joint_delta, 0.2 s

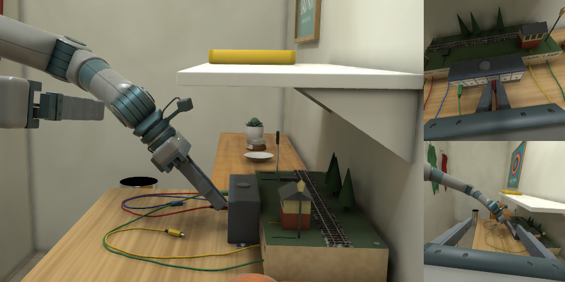R joints 6 26 17 130 -81 79 -35, 477 -187 1068, 35 93 -15, 93 -36 -5, 128. L joints 70 32 -95 96 -150 57 71, 757 120 836, 65 -14 -74, -21 -98 0, 12. Torso joints 737. Camera 586 -821 1135, 16 97 -18, 99 -16 1

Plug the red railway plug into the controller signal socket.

L500501500502500501500515
